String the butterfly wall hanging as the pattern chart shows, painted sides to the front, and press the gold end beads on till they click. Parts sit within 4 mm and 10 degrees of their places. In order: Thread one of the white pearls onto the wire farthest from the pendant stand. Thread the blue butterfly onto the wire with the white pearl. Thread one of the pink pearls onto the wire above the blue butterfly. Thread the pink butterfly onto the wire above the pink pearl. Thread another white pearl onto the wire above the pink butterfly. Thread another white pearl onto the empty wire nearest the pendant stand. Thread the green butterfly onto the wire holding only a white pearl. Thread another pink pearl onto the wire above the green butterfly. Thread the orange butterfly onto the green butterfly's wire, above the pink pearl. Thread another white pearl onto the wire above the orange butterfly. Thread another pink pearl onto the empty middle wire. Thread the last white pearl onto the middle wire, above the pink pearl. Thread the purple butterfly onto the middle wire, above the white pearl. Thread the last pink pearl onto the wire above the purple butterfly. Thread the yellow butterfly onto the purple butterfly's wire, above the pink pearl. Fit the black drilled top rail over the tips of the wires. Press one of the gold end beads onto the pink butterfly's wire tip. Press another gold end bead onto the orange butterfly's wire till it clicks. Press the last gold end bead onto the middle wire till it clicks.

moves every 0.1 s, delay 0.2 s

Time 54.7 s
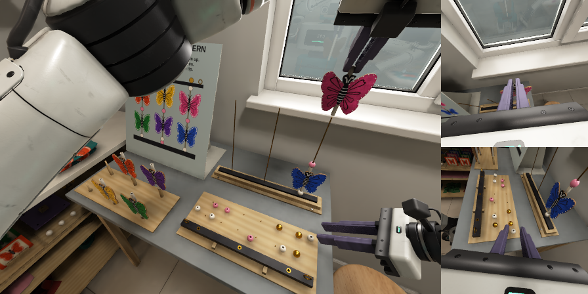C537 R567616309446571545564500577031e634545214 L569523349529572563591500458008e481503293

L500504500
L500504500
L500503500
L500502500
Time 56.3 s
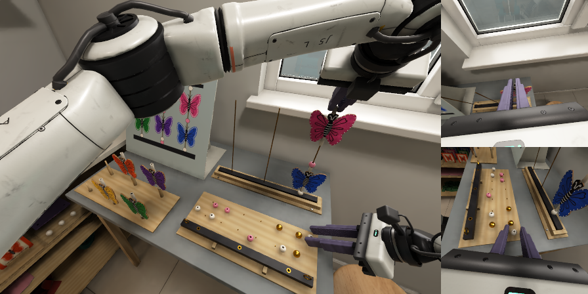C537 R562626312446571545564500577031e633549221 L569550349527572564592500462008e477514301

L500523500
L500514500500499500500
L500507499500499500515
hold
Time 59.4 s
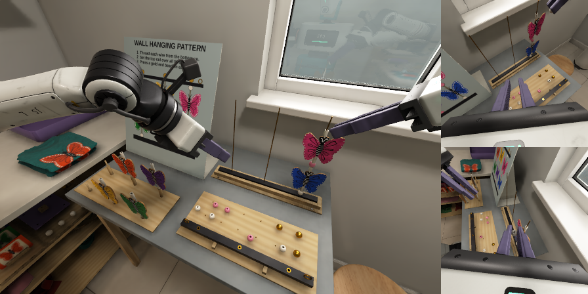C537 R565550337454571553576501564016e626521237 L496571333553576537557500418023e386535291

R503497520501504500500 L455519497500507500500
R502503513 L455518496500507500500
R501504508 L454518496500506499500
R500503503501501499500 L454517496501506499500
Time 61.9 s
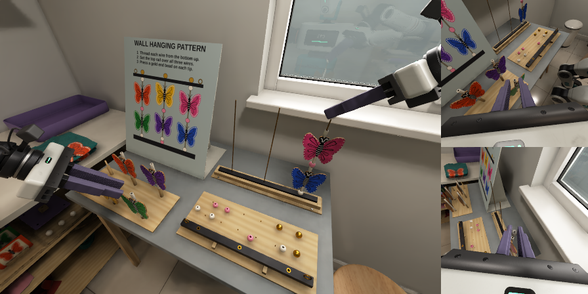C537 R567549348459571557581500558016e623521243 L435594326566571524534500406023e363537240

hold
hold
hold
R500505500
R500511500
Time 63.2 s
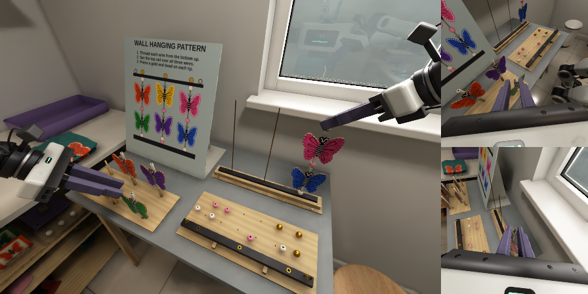C537 R567557348459571557581500558024e624524242 L435594326566571524534500406023e363537240

hold
R502497497
R504493494
R505490488499501500500
R504490483499502499500
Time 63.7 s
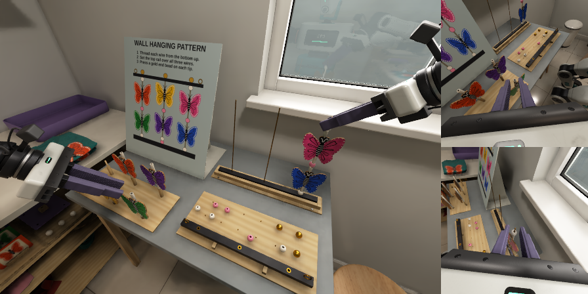C537 R568556347459571557581500558028e625523241 L435594326566571524534500406023e363537240

R496496480499504499500e504491487
R486505479498506499503
R474516482497506499500 L500500500
R467526485497506498500
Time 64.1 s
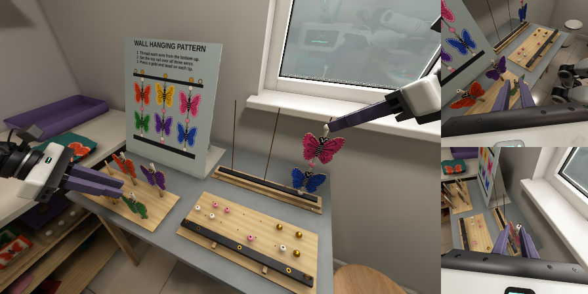C537 R566554339463573558585500553028e627520235 L435594326566571524534500406023e363537240

R462532489498505499500
R460533491498504499500
R460534492498504499500
R461534493498503500500
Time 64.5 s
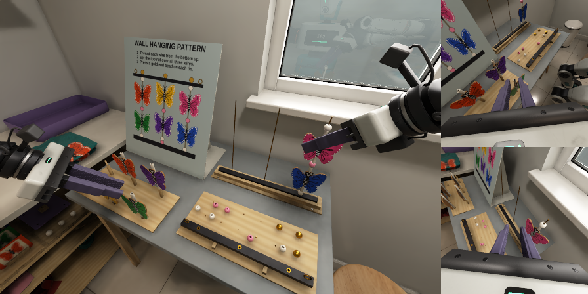C537 R549567333470575558589500546031e623519241 L435594326566571524534500406023e363537240

R461534493499503500500e482502528
R461534494499503500500e477502531
R461534494499503500500
R461534494499502500500
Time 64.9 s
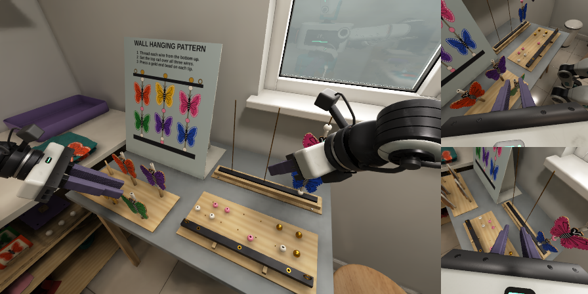C537 R532582330473577558591500542031e615520255 L435594326566571524534500406023e363537240

R461534494499502500500
R461534494499502500500
R461534494499502500500e464520528
R463534495499502500500e464521524
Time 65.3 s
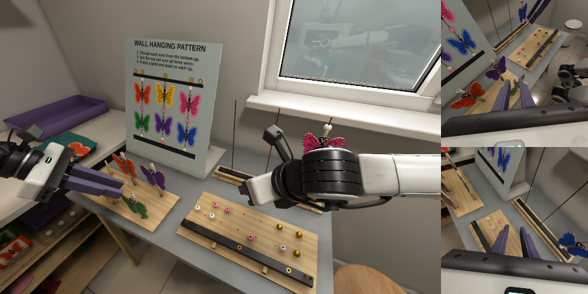C537 R514598327476578558592500539031e601528269 L435594326566571524534500406023e363537240

R465532495500502500500e465522520
R469528495500502500500
R477520496
R485513498
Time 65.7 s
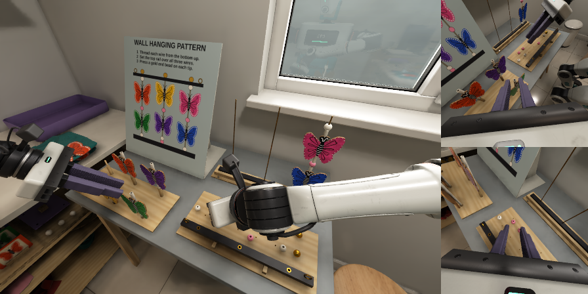C537 R499612325478579558594500535031e585537278 L435593326566571524534500406023e363537240

R494506499
hold
R500500500
hold
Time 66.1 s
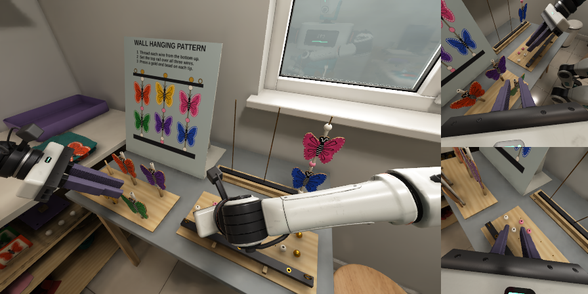C537 R495615325478579558594500535031e581540280 L435593326566571524534500406023e363537240

hold
R499504502
R499509504
R498516506
R496520508
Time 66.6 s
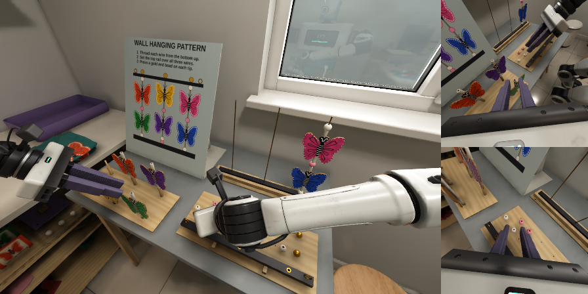C537 R494617326478579558594500535031e580541280 L435593326566571524534500406023e363537240

R496518508
R497514507e494507501
R498510505e495503501
R499505503500500500500
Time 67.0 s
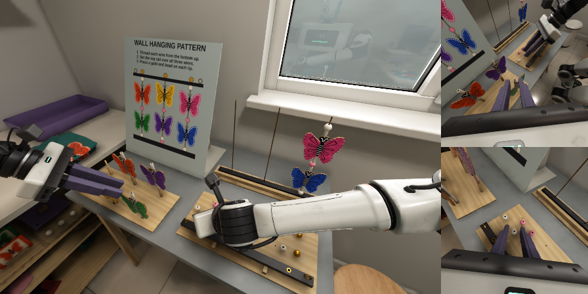C537 R493625329478579558594500535031e578546280 L435593326566571524534500406023e363537240

R500502501
hold
R500500500500500500469
hold
hold
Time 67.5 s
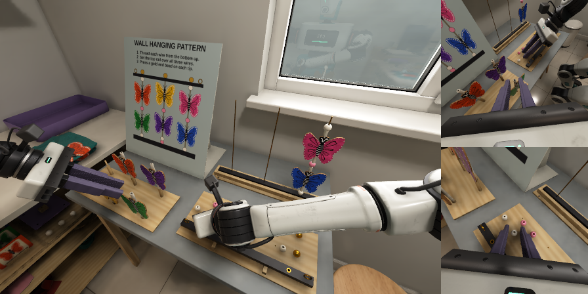C537 R493627330478579558594500535031e577547280 L435594326566571524534500406023e363537240

hold
hold
hold
hold
hold
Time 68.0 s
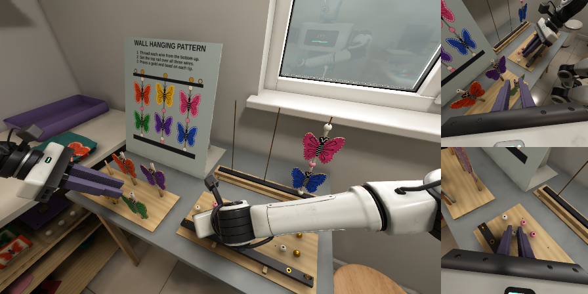C537 R493627330478579558594500535015e577547280 L435594326566571524534500406023e363537240

R500496500
R500491500
R500483501
R501476503
R503469506500501500500
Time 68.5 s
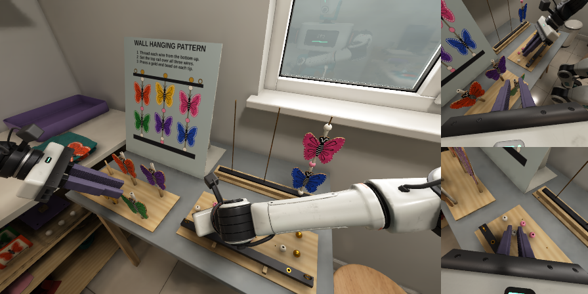C537 R493623330478579558594500535015e578544280 L435594326566571524534500406023e363537240

R504462510500502500500e503475499
R506457514499503500500e501472499
R507455517499503500500e504472497
R507454518500503500500e504474496
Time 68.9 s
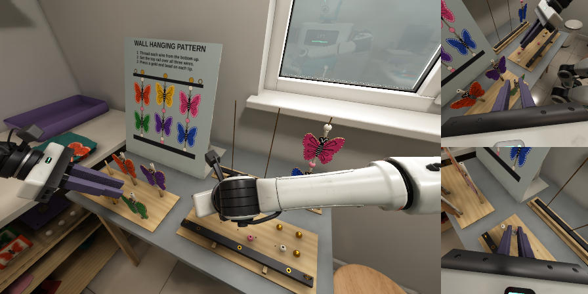C537 R495607334480579558595500533015e579534280 L435594326566571524534500406023e363537240

R508454519501503500500e502476496
R508455519500503500500
R508455520500503500500
R509455521500504500500
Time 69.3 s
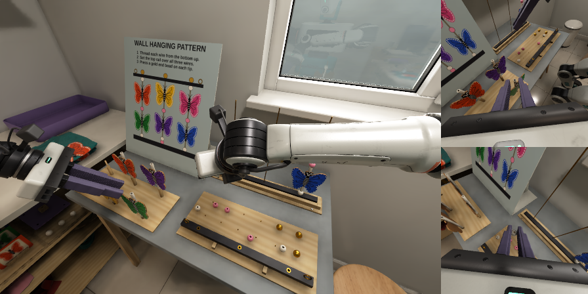C537 R498586342482579559596501528015e580524278 L435594326566571524534500406023e363537240

R509456522501504500500
R510457523501504499500
R510457524500504500500
R511459526500504500500
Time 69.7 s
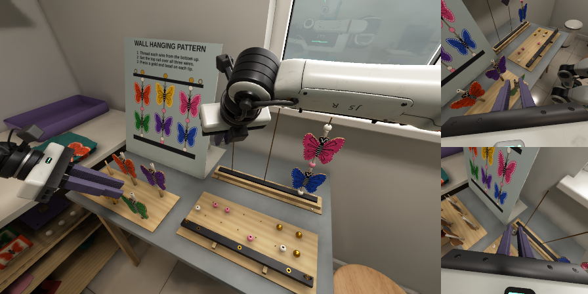C537 R502566352486579560597500523015e578516277 L435594326566571524534500406023e363537240

R512461528501505500500
R511467529501506500500
R511476529501506500500
R510488527501505500500
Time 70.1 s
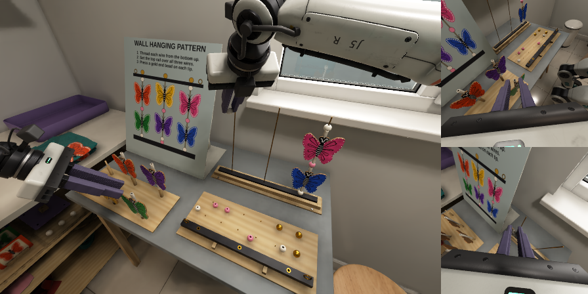C537 R507549364490579560599501515015e570511277 L435594326566571524534500406023e363537240

R509498522501504500500
R506503515
R503503508
R501502503
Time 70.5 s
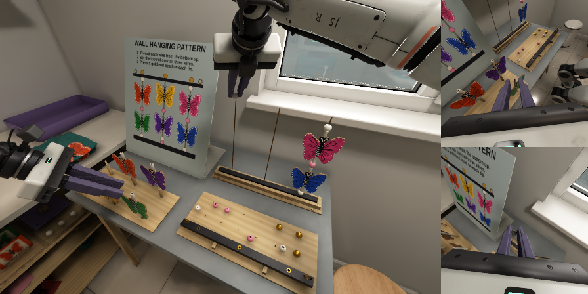C537 R511547374493579561600501510015e563511278 L435594326566571524534500406023e363537240

hold
hold
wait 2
R500502500
R500503500
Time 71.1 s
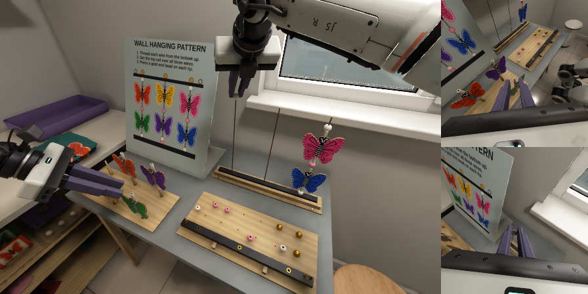C537 R511547375493579561600501510015e563512278 L435594326566571524534500406023e363537240

R500504500
R500505500
R500505500
R500504500
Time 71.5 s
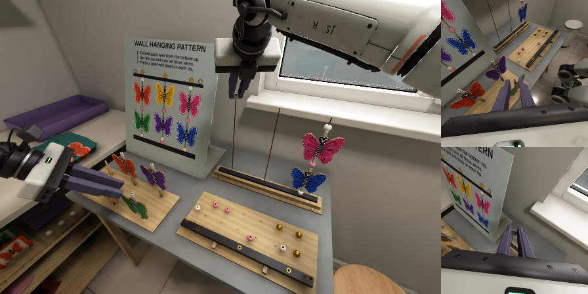C537 R511548375493579561600501510015e564512278 L435594326566571524534500406023e363537240

R500503500
hold
hold
hold
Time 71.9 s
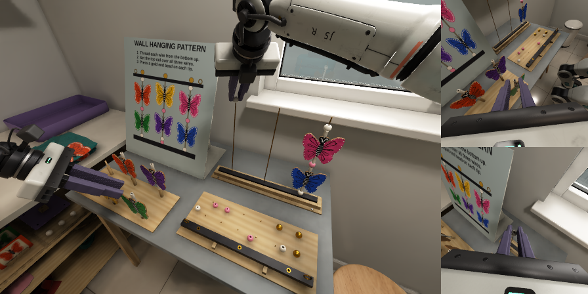C537 R511550375493579561600501510015e564513278 L435594326566571524534500406023e363537240

R500507500 L503503501
R500516500 L506506502
R500528500 L509510503
R500537500 L511512504
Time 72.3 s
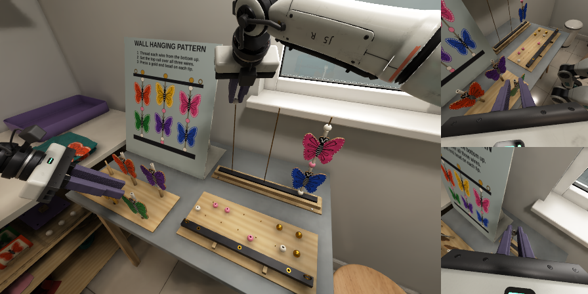C537 R511554375494579561600500510015e565514279 L436595326566571524534500406023e363537241

R500543500 L510511504501500500500
R500545500 L508509503
R500546500 L505506502
R500546500 L503503501500500500477
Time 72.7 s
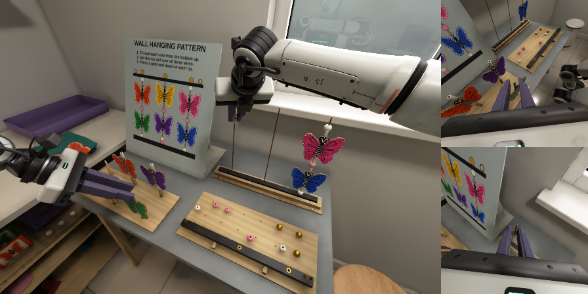C537 R511572375494579561600500510015e569522281 L440600328566571524534500406023e364538245

R500546500
R500546500 L501500500
R500546500e498519502
R500546500
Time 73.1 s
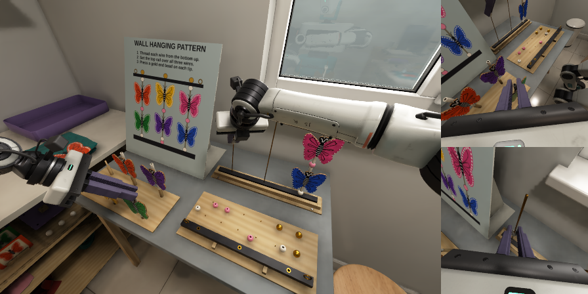C537 R511593375494579561600501510015e570533282 L441601328566571524534500406008e364538246

R500545500
R500543499
R500536499
R500527500
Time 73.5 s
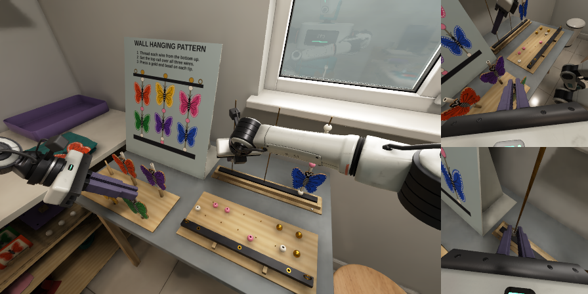C537 R511613375494579561600501510015e568542282 L441601328566571524534500406008e364538246

R500516500
R500508500500500500513
hold
hold
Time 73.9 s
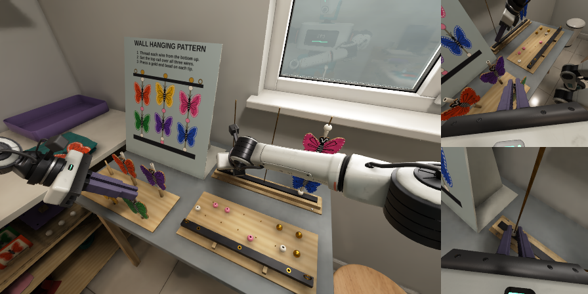C537 R511621375493579561600501510015e566547282 L441601328566571524534500406008e364538246

hold
hold
hold
hold
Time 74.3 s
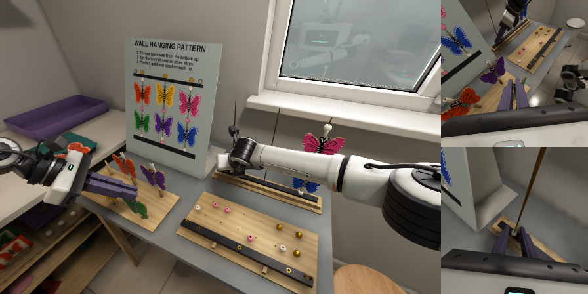C537 R511621375493579561600501510028e566547282 L441601328566571524534500406008e364538246

hold
R501497497 L500496500
R501494493 L500491500
R501489486 L500484500
R501485480 L500479500
R501484472502500500500 L500474500
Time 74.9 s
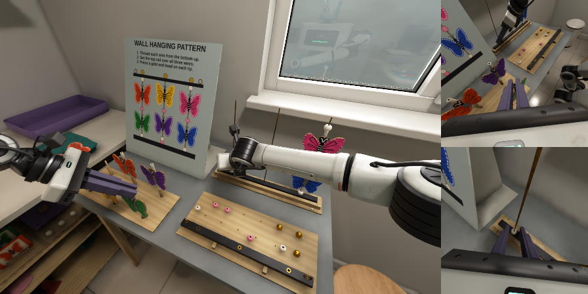C537 R511619371493579561600501510028e570545282 L441597328566571524534500406008e364537245

R500487464502500500500 L501471500
R500492458502500500500e522488495 L502469502
R499496455503500500500e519492495 L505467505
R499500452502500500500e516497495 L512465510
